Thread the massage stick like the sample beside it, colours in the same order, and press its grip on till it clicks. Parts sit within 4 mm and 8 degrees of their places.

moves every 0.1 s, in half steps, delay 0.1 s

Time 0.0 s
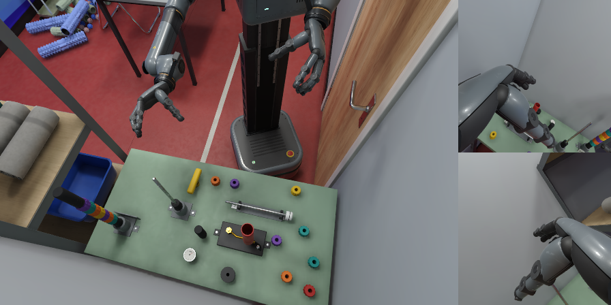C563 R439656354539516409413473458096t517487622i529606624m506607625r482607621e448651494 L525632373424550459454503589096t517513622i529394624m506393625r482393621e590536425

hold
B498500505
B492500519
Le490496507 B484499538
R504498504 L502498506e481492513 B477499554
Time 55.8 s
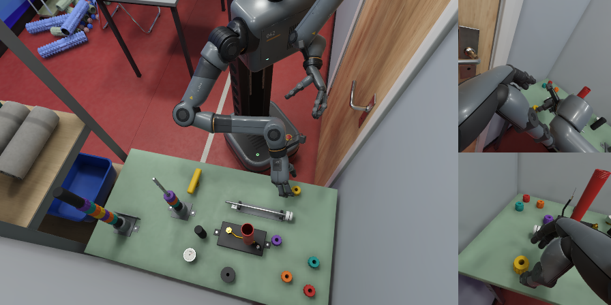C563 R538744338543589486469500405061t517508624i527585625m506586625r487540566e442715402 L547697393439550439430503572096t517513622i529394624m506393625r482393621e593601463

R504510498
R510522497
R518534497t500505500i500496500m500495500
R520540495
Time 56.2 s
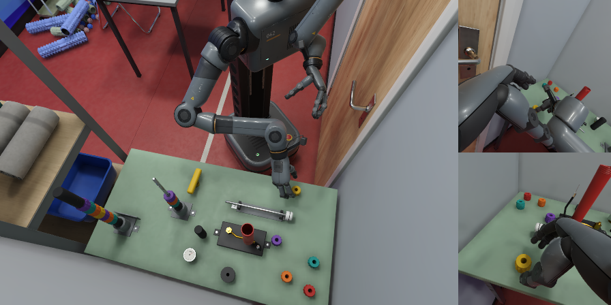C563 R540748337543589486469500405061t517508624i527585625m506586625r487540566e443716402 L547697393439550439430503572096t517513622i529394624m506393625r482393621e594601463

R518538495
R514530495t500503500i500500499
R508518497t500508499i500497499m500496499r500500499
Rt500501500i500499500m500498500r500500501
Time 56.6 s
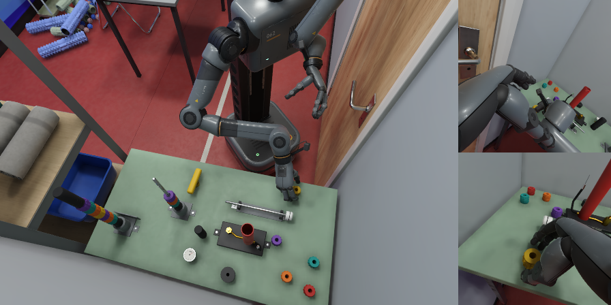C563 R543756336542589486469500405051t517513624i527582625m506581625r487540566e447720402 L547698393439550439430503572096t517513622i529394623m506393625r482393621e593601463

Rt500498500m500501500
Rm500502500r500500501
Rm500501500
Rt500505500i500495500m500495500
hold
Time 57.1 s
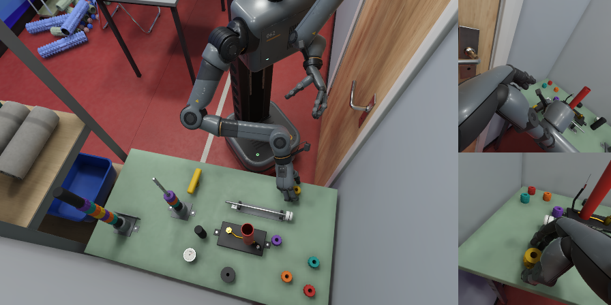C563 R544756336543589486469500405051t517513624i527581625m506581624r487540567e447720402 L547697393439550439430503572096t517513622i529394624m506393625r482393621e593601463

Ri500495500m500495500
Rt500504500i500495500m500495500
Rt500504500i500495500m500495500
Ri499495500m500495500
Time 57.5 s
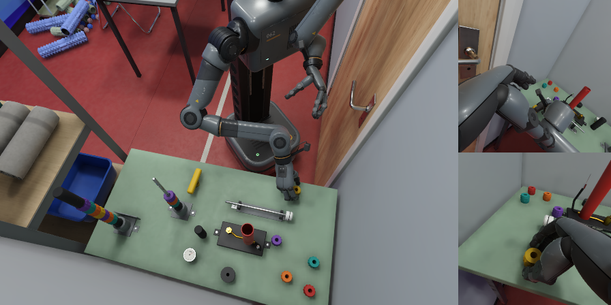C563 R544756336543589486469500405038t517519624i526574625m506573625r487540567e447720402 L547697393439550439430503572096t517513622i529394623m506393625r482393621e594601463

Rt500504500i499495500m500495500
Rt500499500i499494500m500501500
Rt500501500i500499500m500499500
R500502500t500508499i500498499m500497499r500500499
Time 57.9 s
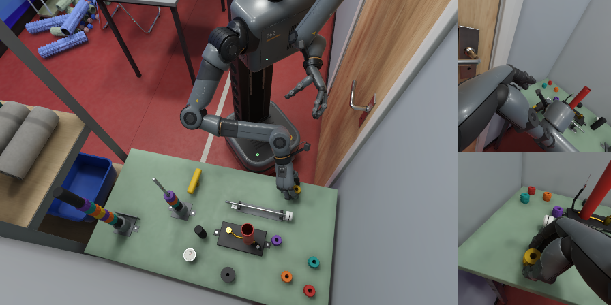C563 R544756336543589486469500405034t517519624i526569625m506571625r487540567e447720402 L547697393439550439430503572096t517513622i529394624m506393625r482393621e594601463

Rt501515497i500495498m500493498r500500497
Rt501512498m500495499
R498492500t501512498i499494499m500493498r500500497
R496478500r500500497e495490492
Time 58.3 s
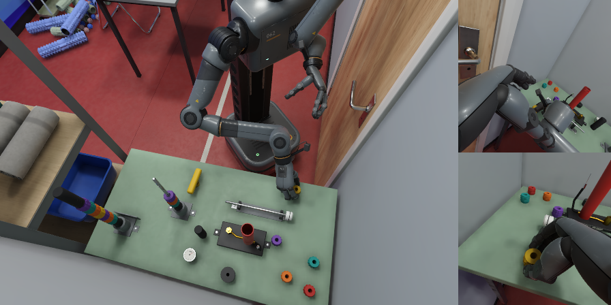C563 R544756336543589486469500405031t517522624i526569624m506570625r487540564e447720402 L547697393439550439430503572096t517513622i529394624m506393625r482393621e594601463

R488460495r500500497e489480487
R475442490i499493499r500500497e479474491
R455430485500502500500t501513497r500500497e466466496
R439426480e456456501
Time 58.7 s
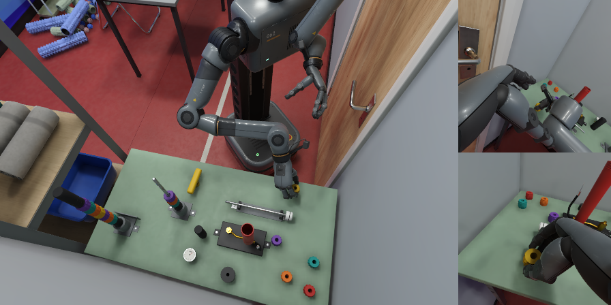C563 R541748335543589486468500405031t517522624i526569625m506570625r487540561e444716400 L547697393439550439430503572096t517513622i529394623m506393625r482393621e594601463

R431428478500502500500t501514497r500501497
R427428475500504500500m500493498
R427430477500506502500
R427428477500506502500t501514497r500501499
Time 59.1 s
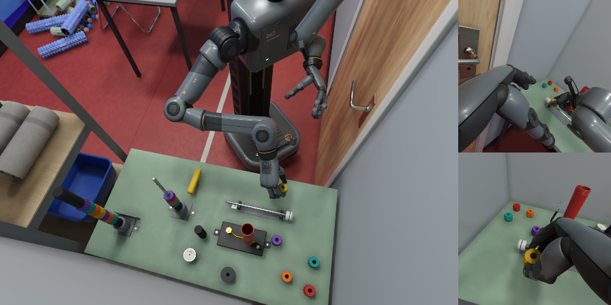C563 R526732330542589485466500406031t517522623i526569625m506570625r487541558e434707402 L547697393439550439430503572096t517513622i529394623m506393625r482393621e594601463

R427430477500506500500t501515497i499493498r500502499
R425430477500508500500e467462520
R423430479500510500500i499492498m500492498
R425430481500512502500m500492497
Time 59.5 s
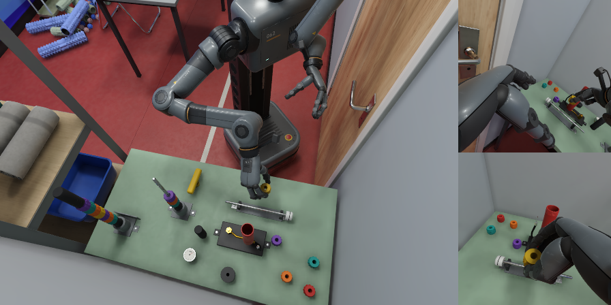C563 R510716325542589483462500408031t517522623i526569625m506570625r486543556e426698406 L547697393439550439430503572096t517513622i529394623m506393625r482393621e594601463

R423430485500512502500t502516496
R423430489500512500500
R420432493500514500500
R418436499500516500500
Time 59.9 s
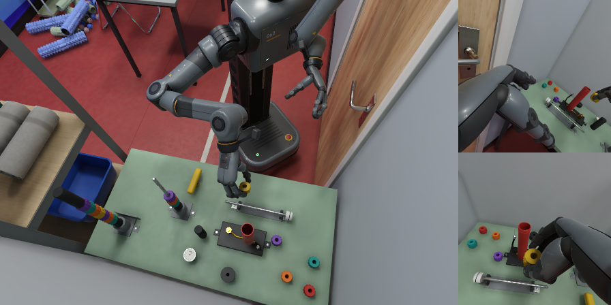C563 R491699321540589479453500412030t517522623i525569625m506570624r486543556e422695411 L547698393439550439430503572096t517513622i529394623m506393625r482393621e594601463

R418438503500516502500
R415442507500516502500
R413442507500518502500e491494511
R411446508500520500500e491492511
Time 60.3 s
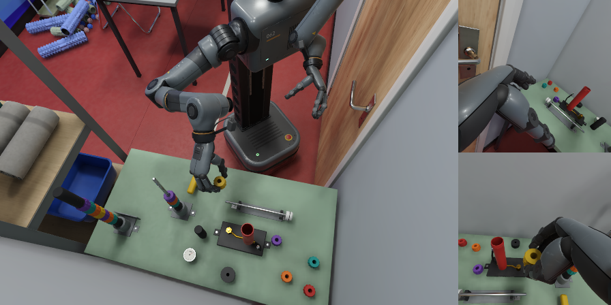C563 R474687322537589475444500417030t517522623i525569625m506570624r486543556e421695413 L547697393439550439430503572096t517513622i529394623m506393625r482393621e594601463

R411446508500520500500
R411448508500520500500
R411450506500522502500
R411452506500524502500
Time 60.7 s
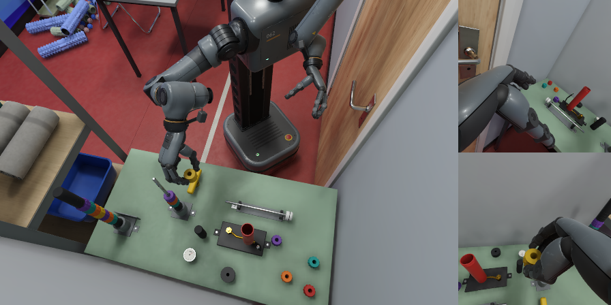C563 R454675323533589469432500427030t517522623i525569625m506570624r486543556e419694415 L547697393439550439430503572096t517513622i529394623m506393625r482393621e594601463

R418458503500522502500
R430470498500520500500
R446486491500516500500
R467500486500512502500
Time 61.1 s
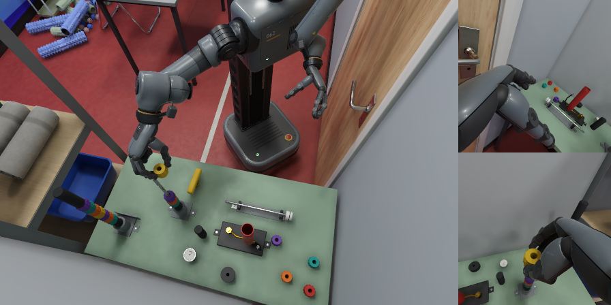C563 R436667324528589465421500439030t517522623i525569625m506570624r486543556e419691414 L547697393439550439430503572096t517513622i529394623m506393625r482393621e594601463

R485508487e496490504
hold
hold
R500498500
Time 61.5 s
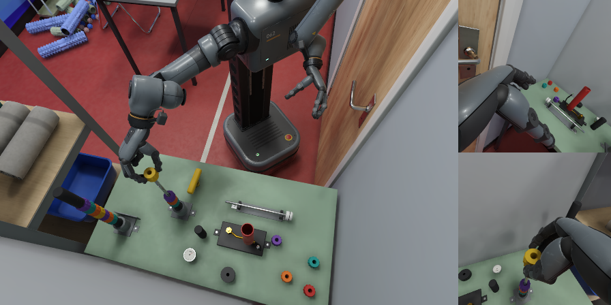C563 R432667321525590463418500443030t517522623i525569625m506570624r486543556e418689415 L547698393439550439430503572096t517513622i529394623m506393625r482393621e594601463

R498500500500502500500
hold
R500500500500500500500
hold
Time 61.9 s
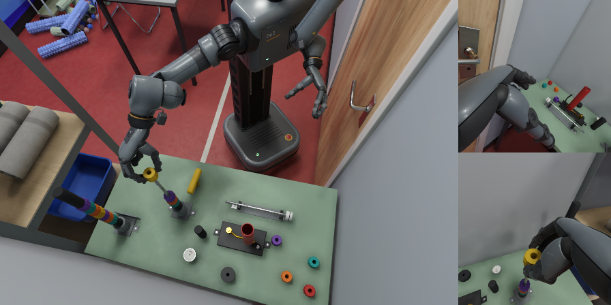C563 R431667321525590463418500443030t517522623i525569625m506570624r486543556e418689415 L547698393439550439430503572096t517513622i529394623m506393625r482393621e594601463

hold
R502500500
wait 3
R502500502
R504500502
R504504502
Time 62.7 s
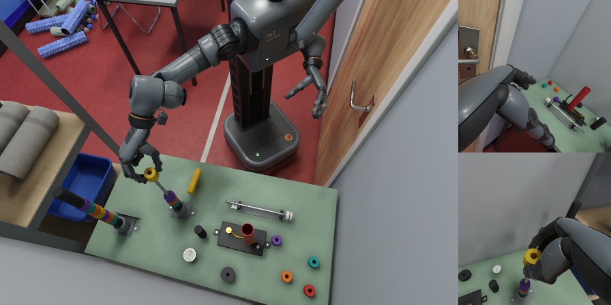C563 R432667321525590463418500443030t517522623i525569625m506570624r486543556e418689415 L547697393439550439430503572096t517513622i529394624m506393625r482393621e594601463

R500508500
R498510498
R498510498
R498510500
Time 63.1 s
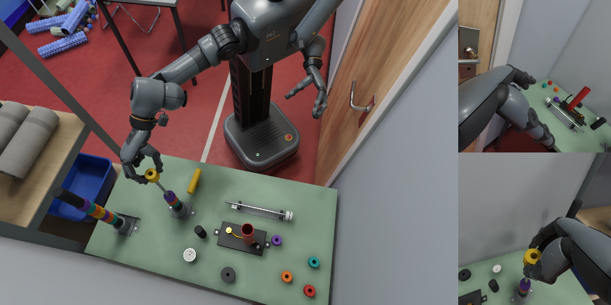C563 R432669321525590463418500443030t517522623i525569625m506570624r486543556e418690415 L547697393439550439430503572096t517513622i529394623m506393625r482393621e594601463

R500510500
R502508502
hold
R500502500
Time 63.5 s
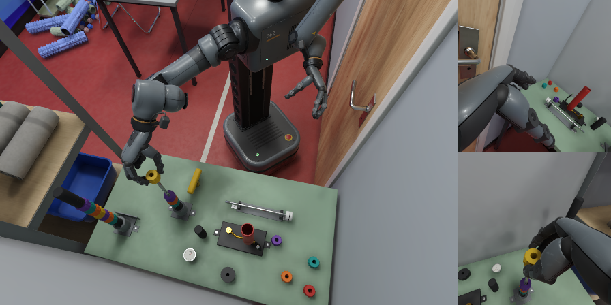C563 R432671321525590463418500443030t517522623i525569625m506570624r486543556e418691416 L547697393439550439430503572096t517513622i529394623m506393625r482393621e594601463

hold
hold
R500516502t503516497
R500534502
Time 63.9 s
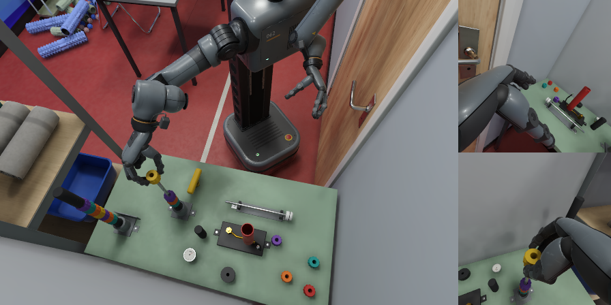C563 R432672321525590463418500443030t517522623i525569625m506570624r486543556e418692416 L547697393439550439430503572096t517513622i529394623m506393625r482393621e594601463

R500552500
R500566500
R500578500e500536536
R502582502e499532540
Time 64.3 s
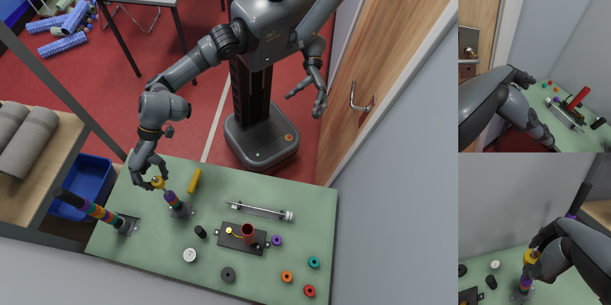C563 R432687321525590463418500443031t518522624i526569625m506569624r486543556e418700423 L547698393439550439430503572096t517513622i529394624m506393625r482393621e594601463

R502580502
R500572502
R500558500
R502542500t500512498i500494499m500494499
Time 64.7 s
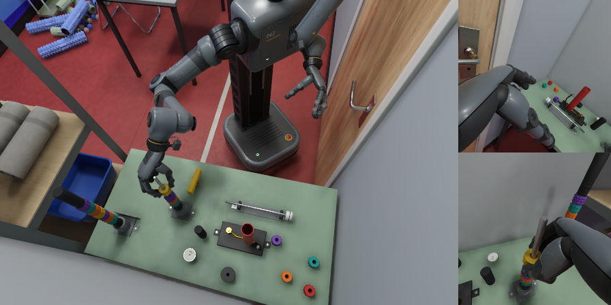C563 R432702321525590463418500443031t518522624i526569625m506569624r486543556e419707429 L547697393439550439430503572096t517513622i529394623m506393625r482393621e594601463

R502524500t500504500i500498500m500498500
R502512500t500499500i500501500m500501500
Ri500501500
Rt501498500i500502500m500502500
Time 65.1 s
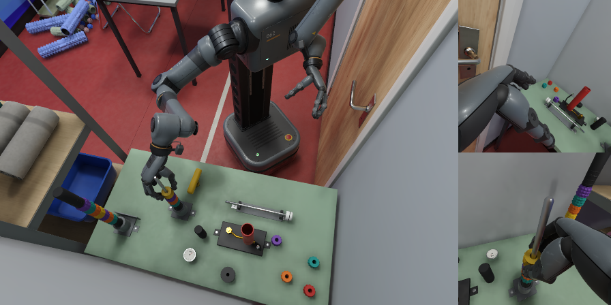C563 R432706321525590463418500443034t518520624i526570625m506571625r486543556e420708431 L547697393439550439430503572096t517513622i529394624m506393625r482393621e594601463

Rt500498500i500502500m500502500
Rt500495500i501507500m500506500r500499502
Rt499490500i501511500m500511500r500499505
Rt499492500r500499505
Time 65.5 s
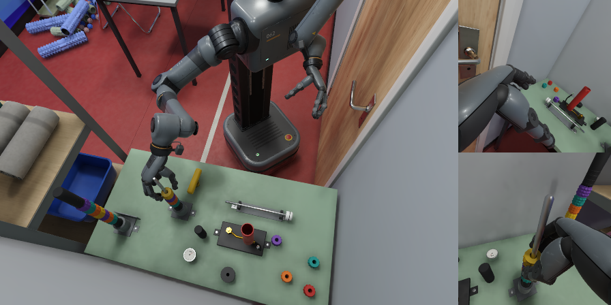C563 R432706321525590463418500443046t518515624i526577625m506577625r487542558e420708431 L547698393439550439430503572096t517513622i529394623m506393625r482393621e594601463

Rr500499505
R498498502r500499505
R496500502r500499505
R498500502
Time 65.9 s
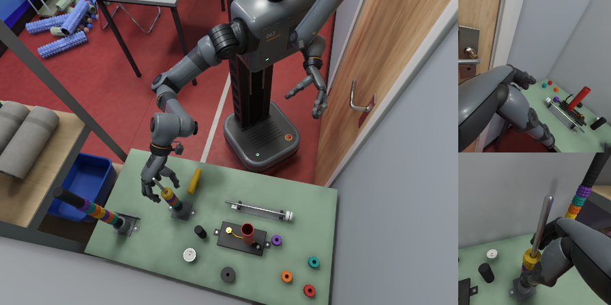C563 R432706321525590463418500443056t517510624i527582625m506583625r487541565e420708431 L547698393439550439430503572096t517513622i529394623m506393625r482393621e594601463

hold
hold
R493498510t500498500i500504500m500503500
R486496523
R481490543500498500500
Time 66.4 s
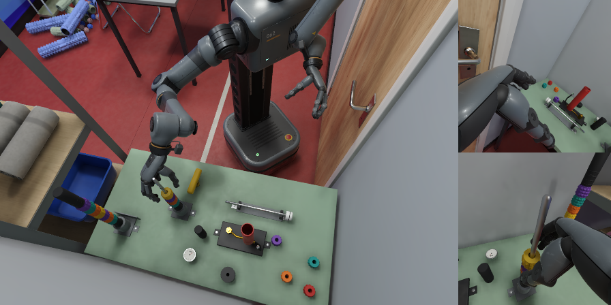C563 R431706322525590463418500443057t517510624i527583625m506584625r487541567e420708432 L547698393439550439430503572096t517513622i529394623m506393625r482393621e594601463

R484484557500496502500e497508548
R510482565e497506546
R540478561500498502500t500499500e500506532
R568476540500496502500e500500504
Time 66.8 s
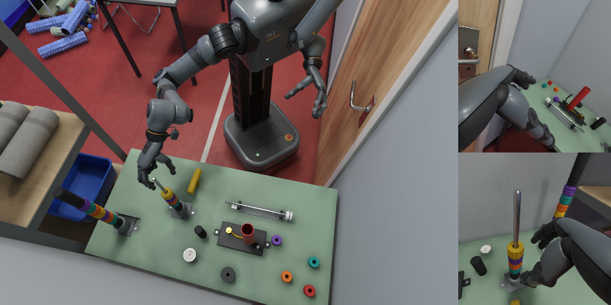C563 R429703333525590463419499442061t517508624i527586625m506586625r487541567e419710441 L547697393439550439430503572096t517513622i529394624m506393625r482393621e594601463

R585478517e498490476
R593482490502498500500e495478446
R596484466502496500500e495468426
R592488448e499460414
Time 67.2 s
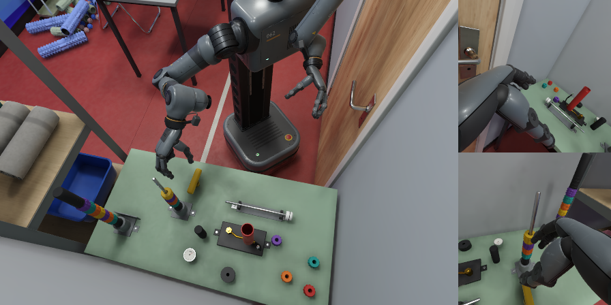C563 R446698338525590463420498441062t517508624i527586625m506586625r487541567e419709437 L547697393439550439430503572096t517513622i529394623m506393625r482393621e594601463

R586490437500498500500e504454410
R581492431498498500500e510450412
R579494429
R577496425
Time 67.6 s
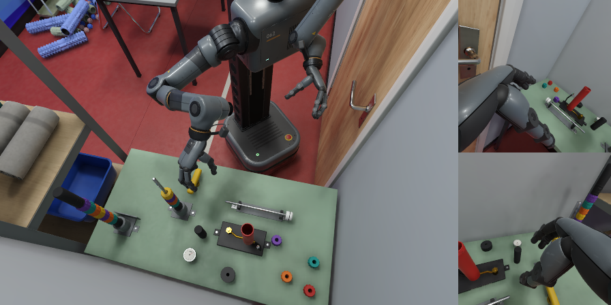C563 R465696325525590464421497439062t517508624i527586625m506586625r487541567e420698417 L547698393439550439430503572096t517513622i529394624m506393625r482393621e593601463

R575500423498498498500
R571502420
R571504418498498498500
R571508418
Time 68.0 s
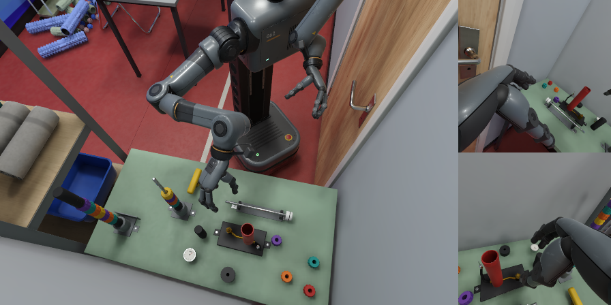C563 R483696306525590464421497439062t517508624i527586625m506586625r487541567e430686395 L547697393439550439430503572096t517513622i529394623m506393625r482393621e593601463

R573512419498498498500
R575518419496498498500
R575524423
R575532425
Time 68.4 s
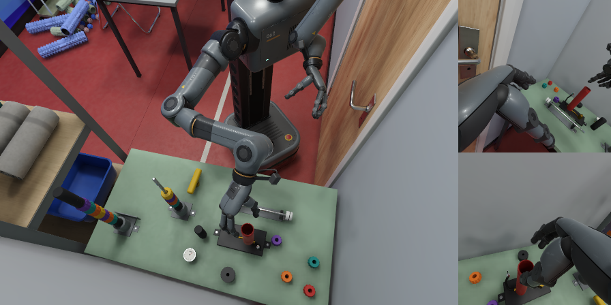C563 R499699289525589463421497439062t517508624i527586625m506586625r487541567e448689382 L547698393439550439430503572096t517513622i529394624m506393625r482393621e593601463

R573540428498500496500e585510461
R570552434496500496500e582510469
R568562440e582514477
R563574448496500498500e579518485
